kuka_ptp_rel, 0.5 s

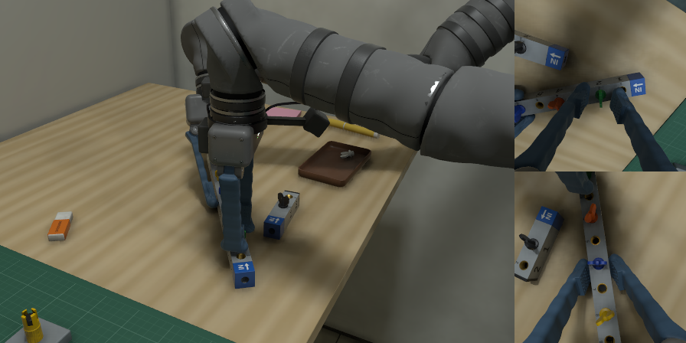R joints 43 -2 12 65 145 144 32, 629 -157 820, -2 50 -86, 100 3 0, 24. L joints 62 -4 -55 53 87 -122 -113, 624 -27 843, 0 0 -100, 33 94 0, 29. Camera 686 507 1207, -14 -88 -46, -99 15 1

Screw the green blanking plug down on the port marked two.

R: PTP_REL {A1 0.65, A2 2.14, A3 -1.21, A4 2.16, A5 -0.53, A6 4.32, A7 -0.20}
R: GRIP(0.0)
L: PTP_REL {A1 5.33, A2 1.96, A3 1.50, A4 5.29, A5 13.15, A6 -13.37, A7 11.07}
L: GRIP(69.0)
